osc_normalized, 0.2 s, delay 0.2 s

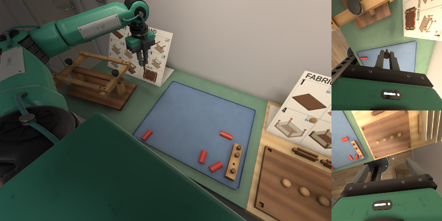R 462 -319 388, 0 0 -100, 0 -100 0, 110. L 521 474 242, -1 0 -100, 97 -23 -1, 16. Base. Head 37 53. Camera 114 45 650, 48 36 -80, 60 -80 0

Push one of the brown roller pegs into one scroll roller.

[0.000, 0.002, 0.000, 0.000, 0.000, 0.000, -1.00, 0.045, 0.299, 0.011, -0.010, 0.006, 0.046, 1.00, 0.000, 0.000, 0.000, 0.000, 0.000]
